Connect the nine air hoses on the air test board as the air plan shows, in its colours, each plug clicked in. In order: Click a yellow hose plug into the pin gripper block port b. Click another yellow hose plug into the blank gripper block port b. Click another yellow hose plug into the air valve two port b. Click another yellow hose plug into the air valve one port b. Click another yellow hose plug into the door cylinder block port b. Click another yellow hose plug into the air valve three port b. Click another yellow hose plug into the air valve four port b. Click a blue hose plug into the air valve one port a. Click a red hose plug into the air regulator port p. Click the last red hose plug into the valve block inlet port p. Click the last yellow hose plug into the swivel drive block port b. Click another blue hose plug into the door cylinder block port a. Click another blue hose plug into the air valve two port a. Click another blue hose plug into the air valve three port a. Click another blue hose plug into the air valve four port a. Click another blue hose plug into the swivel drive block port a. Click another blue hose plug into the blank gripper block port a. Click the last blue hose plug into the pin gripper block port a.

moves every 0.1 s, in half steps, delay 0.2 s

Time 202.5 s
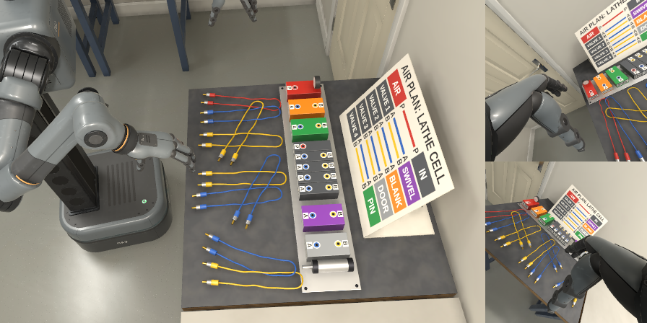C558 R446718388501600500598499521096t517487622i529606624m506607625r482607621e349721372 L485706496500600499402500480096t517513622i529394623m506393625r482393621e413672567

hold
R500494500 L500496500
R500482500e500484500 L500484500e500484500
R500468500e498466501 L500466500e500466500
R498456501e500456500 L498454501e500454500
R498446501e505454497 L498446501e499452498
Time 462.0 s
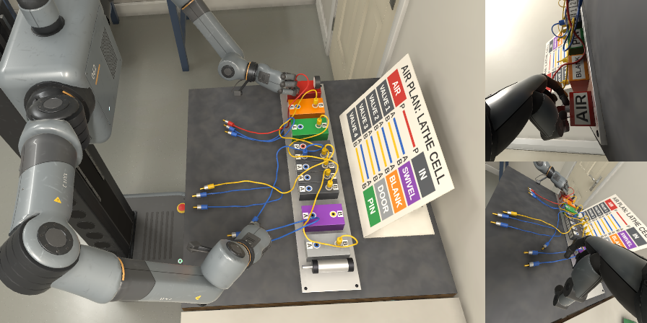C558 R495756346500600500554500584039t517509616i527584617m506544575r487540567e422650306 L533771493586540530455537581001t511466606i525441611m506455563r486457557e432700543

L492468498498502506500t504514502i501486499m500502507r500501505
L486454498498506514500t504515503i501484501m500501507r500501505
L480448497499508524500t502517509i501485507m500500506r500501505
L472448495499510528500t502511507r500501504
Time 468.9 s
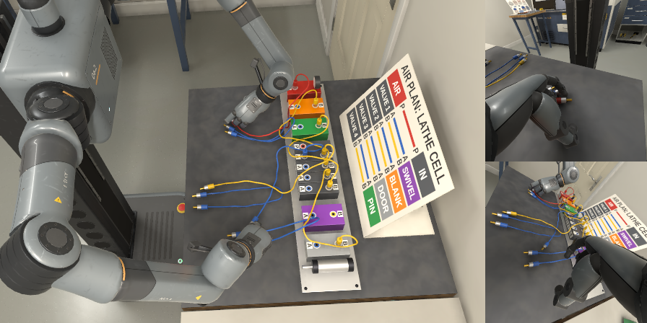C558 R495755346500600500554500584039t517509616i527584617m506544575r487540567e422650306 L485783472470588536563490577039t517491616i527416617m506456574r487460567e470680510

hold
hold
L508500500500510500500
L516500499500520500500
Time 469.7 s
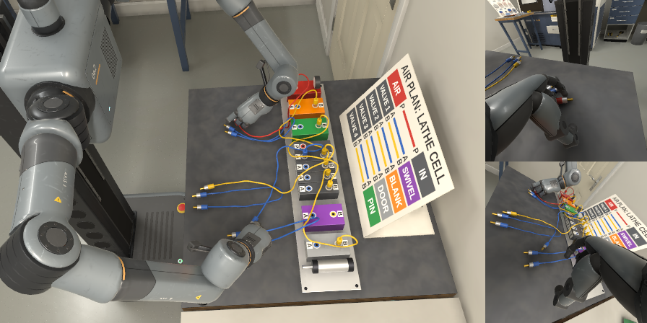C558 R495756346500600500554500584039t517509616i527584617m506544575r487540567e422650306 L489783472476588540575490565039t517491616i527416617m506456574r487460567e471682504

L503498482500524500500
L503498476500522500500
L503498480500514500500
L504498488
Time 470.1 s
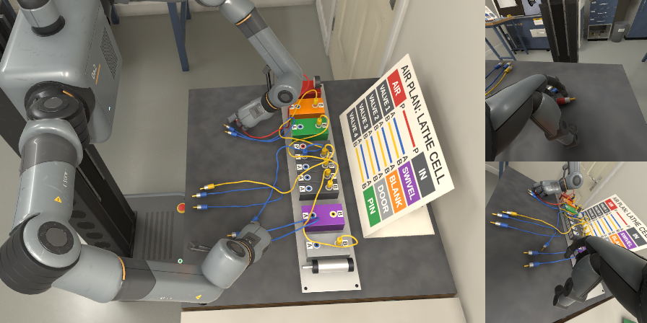C558 R495755346500600500554500584039t517509616i527584617m506544575r487540567e422650306 L491783468484588544586491551039t517491616i527416617m506456574r487460567e473682497

L502498494
hold
hold
hold
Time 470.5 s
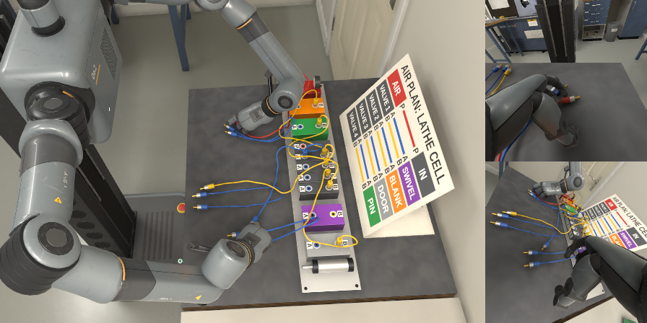C558 R495755346500600500554500584039t517509616i527584617m506544575r487540567e422650306 L492783467485588544587490549039t517491616i527416617m506456574r487460567e473683495

hold
L502500504500502500500
L504500508
L504500510500504500500
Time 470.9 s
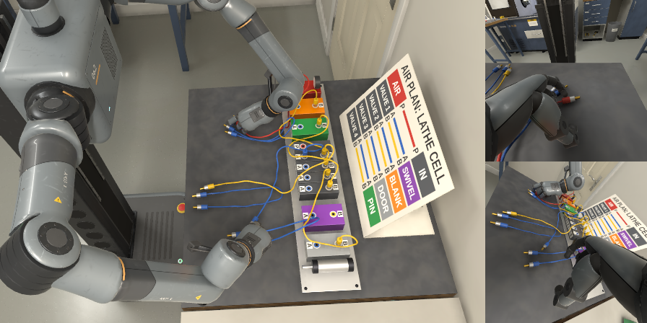C558 R495755346500600500554500584039t517509616i527584617m506544575r487540567e422650306 L492783467485588544587490549039t517491616i527416617m506456574r487460567e473683495

L504500512
L504498510502502500500
L504500510502502500500
L504500508500504500500
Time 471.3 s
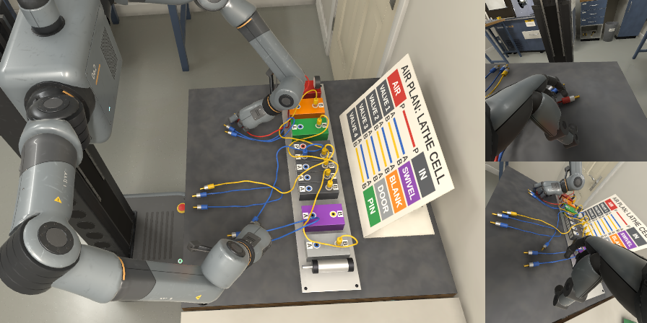C558 R495755346500600500554500584039t517509616i527584617m506544575r487540567e422650306 L493783469486588545588490547039t517491616i527416617m506456574r487460567e473683496

L504500510
L506500510500502498500e498504508
L504500510500502498500e498508510
L504502508500504500500
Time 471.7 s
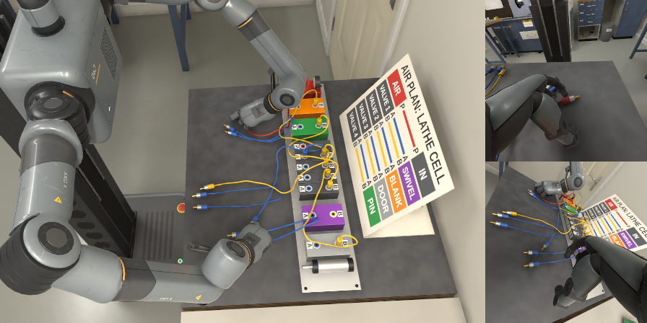C558 R495755346500600500554500584039t517509616i527584617m506544575r487540567e422650306 L494783471487588545589490545039t517491616i527416617m506456574r487460567e473683496

L504504508
L502506504500502500500
L500508502500504500500
L500510500
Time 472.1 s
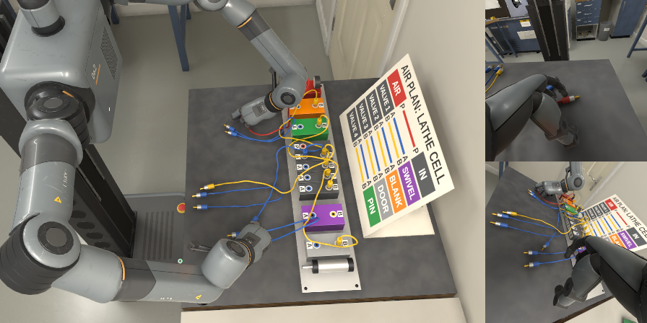C558 R495755346500600500554500584039t517509616i527584617m506544575r487540567e422650306 L495783472488588545590490543039t517491616i527416617m506456574r487460567e472684497

L500500500500500500500
Li500500501
hold
hold
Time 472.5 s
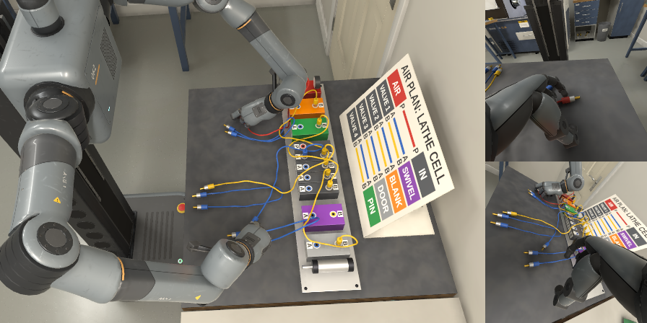C558 R495755346500600500554500584039t517509616i527584617m506544575r487540567e422650306 L495784472488588545590490542039t517491616i527416617m506456574r487460567e472685496

hold
hold
L498502500t500498497i500502497
L496506502t500495493i500505493
L494506502
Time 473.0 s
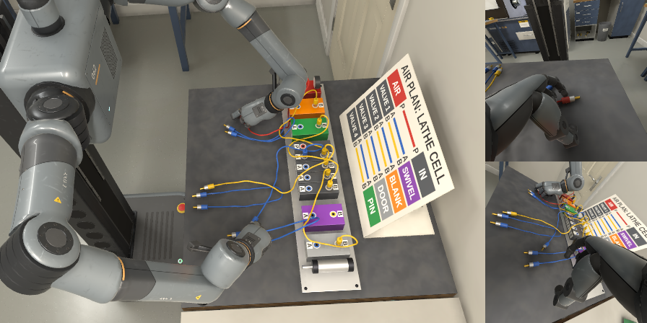C558 R495755346500600500554500584039t517509616i527584617m506544575r487540567e422650306 L495784472488588545590490542038t517491615i527416617m506456574r487460567e472685496

L494506500t500495495i500505495
L494506500t500495498i500505498
Lt500495499
L496504500t500495500i500505500
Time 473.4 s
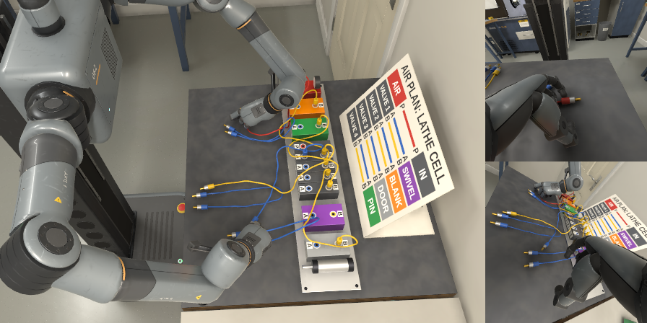C558 R495755346500600500554500584039t517509616i527584617m506544575r487540567e422650306 L494785472488588545590490543029t517485608i527422609m506456574r487460567e472685497

Lt500496500i500505500
L496502500t500497500i500501500
L496502502t500498500i500498500
L496502502t500498500
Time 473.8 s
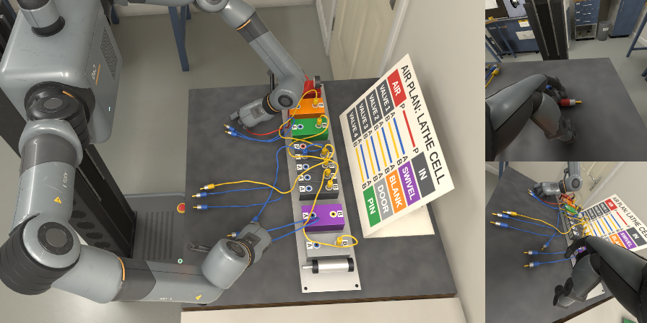C558 R495755346500600500554500584039t517509616i527584617m506544575r487540567e422650306 L493785472488588545590490543021t517480608i526428609m506456574r487460566e472685497

L496502502t500498500i500499500
L496502500t500497500
L496502500t500497500
L496502502
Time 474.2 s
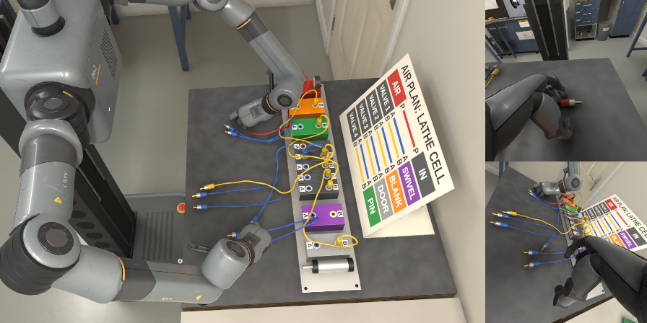C558 R495755346500600500554500584039t517509616i527584617m506544575r487540567e422650306 L493785473488589545590490543020t517477608i526426609m506456574r487460566e472685497

L496502502
hold
Lt500499500
hold
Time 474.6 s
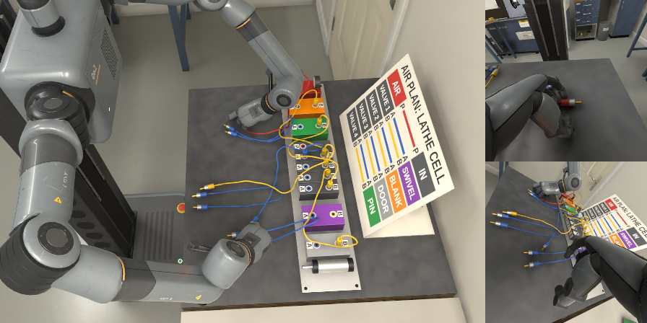C558 R495755346500600500554500584039t517509616i527584617m506544575r487540567e422650306 L492785473488589545590490543017t518475608i526426609m506456574r487460566e472685498

Lt500501499i500503499
Lt500494497i499510497m500500498r500500498
Lt500499500i500505500m500500501r500500501
Lt500499501i500504501m500500501r500500501
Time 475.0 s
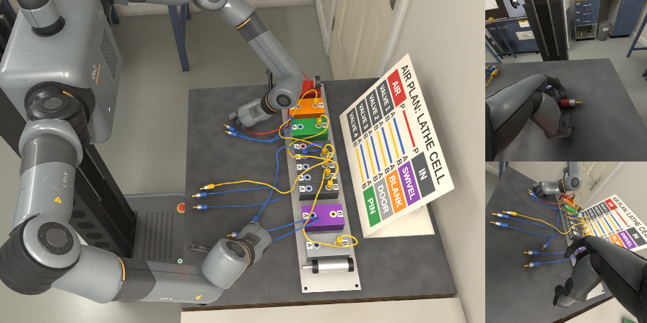C558 R495755346500600500554500584039t517509616i527584617m506544575r487540567e422650306 L492785473488589545590490543014t518474607i526429608m506456574r487460566e472685498

Lt500501501i500503501
Li500504500
Lt500498500i500499500
Lt500497500
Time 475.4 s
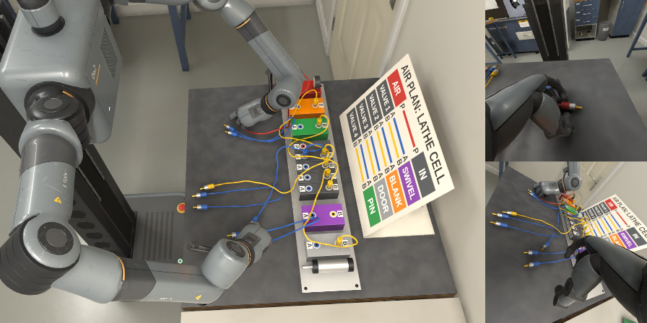C558 R495755346500600500554500584039t517509616i527584617m506544575r487540567e422650306 L492785473488589545590490543010t518472608i526435609m506456575r487460566e472685498

Lt500497500i500498500
Lt500497500
hold
hold
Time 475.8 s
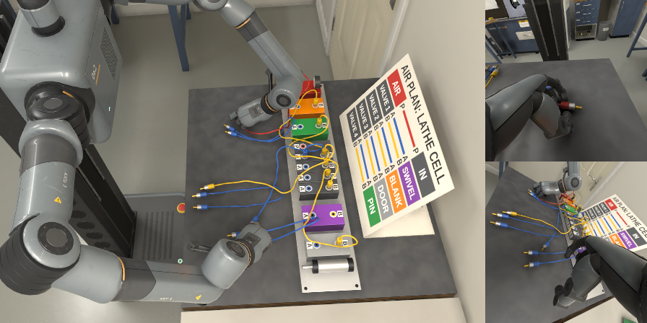C558 R495755346500600500554500584039t517509616i527584617m506544575r487540567e422650306 L492785473488589545590490543008t518469608i526433609m506456575r487460566e472685498

hold
Lt500499500
hold
Lt500502500
Lt500495497i499508497m500500498r500499499
Lt500502500i500501500m500499500r500500501
Lt500498500i500504501r500500501
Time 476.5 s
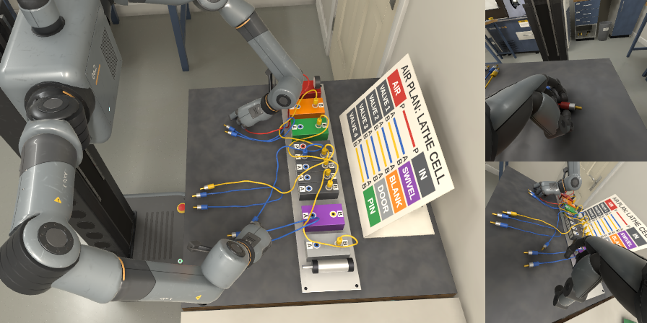C558 R495755346500600500554500584039t517509616i527584617m506544575r487540567e422650306 L492785473488589545590490543007t518468608i526433609m506456575r487460566e472685498

Lt500501500i500501500m500500501r500500501
Lt501491495i499511495m500501498r500499498
Lt503482490i499518489m500500497r500500497
Lt503480489i498519489m500500497r500500497
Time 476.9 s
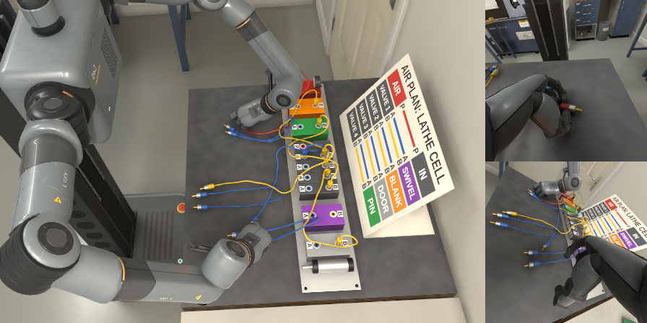C558 R495755346500600500554500584039t517509616i527584617m506544575r487540567e422650306 L492785473488589545590490543004t518467607i525437608m506456575r487460566e472685498

Lt503480490m500500497r500500497
Lm500500497r500500497
Lt504480489i498519489m500500497r500500497
Lt504480488i498519488m500500497r500500497
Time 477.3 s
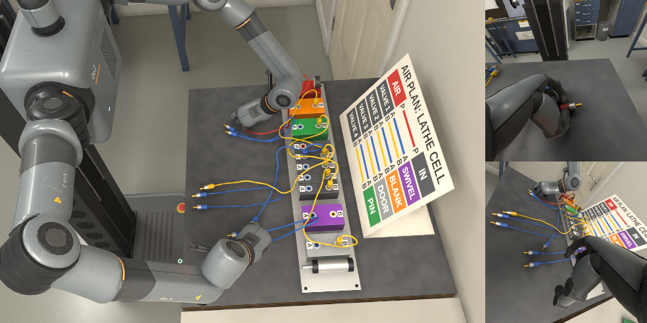C558 R495755346500600500554500584039t517509616i527584617m506544575r487540567e422650306 L492786473488589545590490543000t517464606i525441608m506456571r487460563e472685498

hold
Lt504486493i499513492m500501500r500500501
Lt503499499i500502498m500500504r500500505
Lt502508502i501495501m500500506r500500506
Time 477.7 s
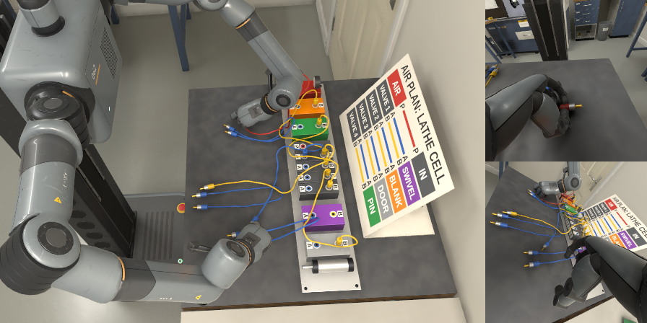C558 R495755346500600500554500584039t517509616i527584617m506544575r487540567e422650306 L492786473488588545590490542000t515463606i525441608m506456568r487460559e472685498

Lt502510502i501493501m500499506r500500506
Lt501510502i501493501m500500504r500499505
Lt500505500i500496501r500499504
Lt500501499i500499500
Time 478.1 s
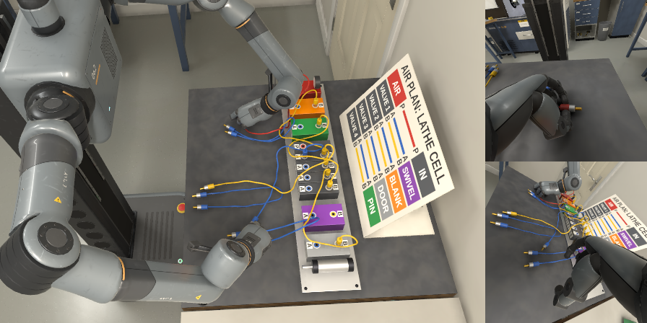C558 R495755346500600500554500584039t517509616i527584617m506544575r487540567e422650306 L492786473488588545590490543008t517471608i526436609m506456574r487460565e472685498

Lt500499499i500501500r500499502
L498502498
L500502498
L500500496
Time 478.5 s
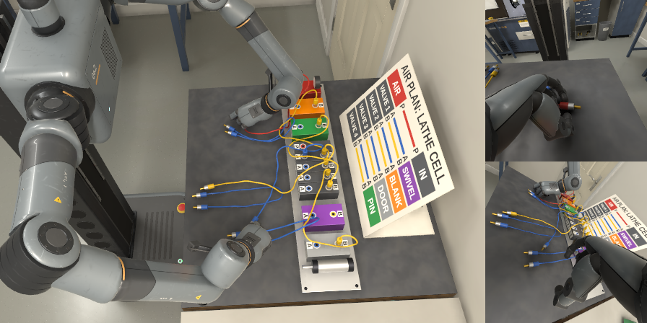C558 R495755346500600500554500584039t517509616i527584617m506544575r487540567e422650306 L492785473488589545590490543011t518473608i526434609m506456575r487460568e472685498

L500498496r500499500
hold
Lr500500499
hold
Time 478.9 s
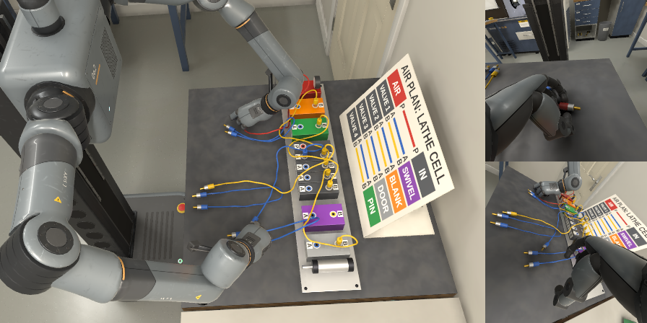C558 R495755346500600500554500584039t517509616i527584617m506544575r487540567e422650306 L492785472488588545590490543011t518473607i526435609m506456575r487459568e472685497

hold
Lt500496500i500505500
hold
Lt500496500i500505500
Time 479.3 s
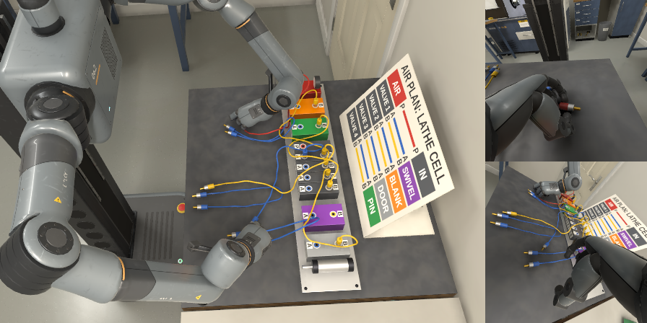C558 R495755346500600500554500584039t517509616i527584617m506544575r487540567e422650306 L492785472488588545590490542011t518473607i526435609m506456575r487459568e472685497

Li500505500
Li500501500
Lt500498499i499504498m500500499r500500499
Lt501490495i499512493m500500497r500500497
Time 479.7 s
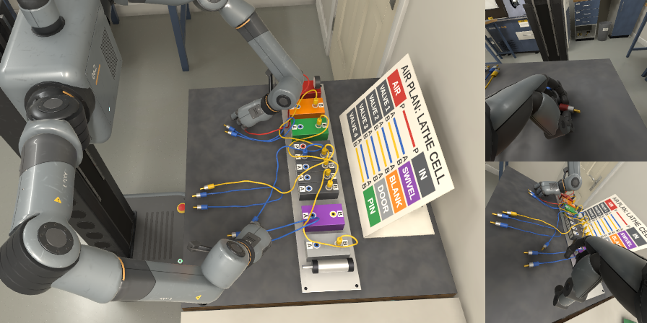C558 R495755346500600500554500584039t517509616i527584617m506544575r487540567e422650306 L492785472488588545590490542004t517469608i525440609m506456575r487459567e472685497

Lt503482491i499518489
Li499517489m500500497r500500497
Lt502487494i499513493m500500497r500500497
Lt502490496i499510495m500500497r500500497
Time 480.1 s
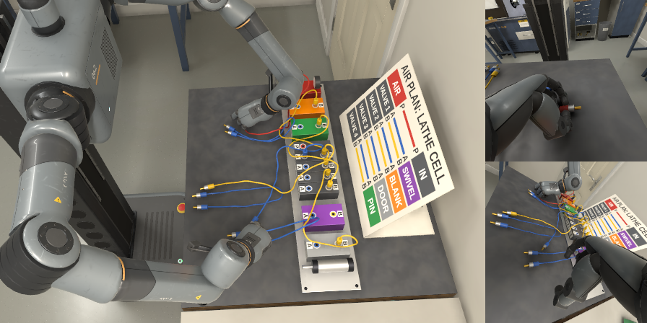C558 R495755346500600500554500584039t517509616i527584617m506544575r487540567e422650306 L492785472488588545590490542001t517467607i525444608m506456572r487459565e472685497

Lm500500497r500500497
Lm500500497r500500497
hold
Lm500500497r500499497
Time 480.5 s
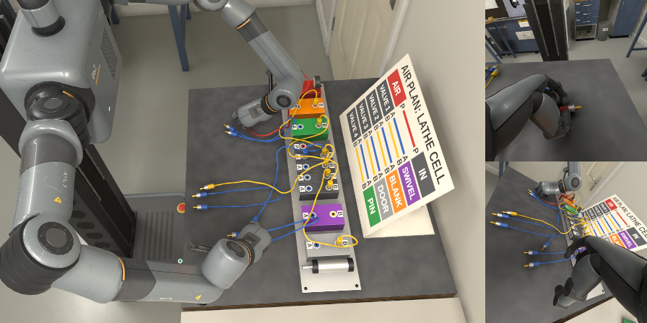C558 R495755346500600500554500584039t517509616i527584617m506544575r487540567e422650306 L492785472488588545590490542001t517467608i525444609m506456569r487459561e472685497

hold
Lm500500497r500499498
hold
Lm500499498r500499499
hold
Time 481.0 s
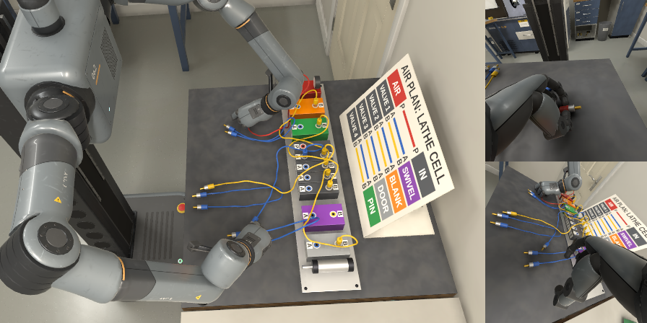C558 R495755346500600500554500584039t517509616i527584617m506544575r487540567e422650306 L492785472488588545590490542001t517467608i525444609m506456564r487458557e472685497

hold
L500500500498500498500t501495498i500505498
L500500500494500498500t500499500i500501500m500501501
L500498500488500498500t500501500i500499500
L500500500484500499500t500502500i500498500
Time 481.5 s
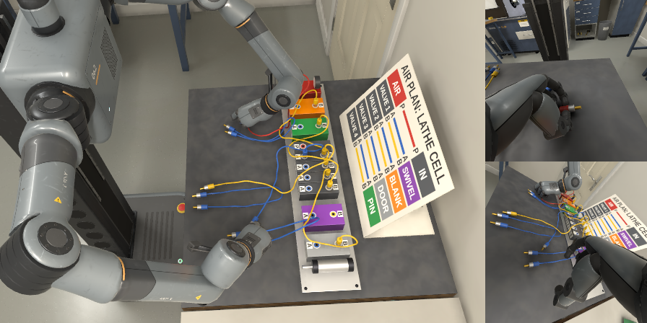C558 R495755346500600500554500584039t517509616i527584617m506544575r487540567e422650306 L492785472489589544590490543001t517467608i525444609m506456563r486457557e472684498

L500500498488500498500t500503500i500497500
L500500496t500503500i500497500
L500500494t500503500i500495500r500501501
L502500492502500500500t500501500m500500501
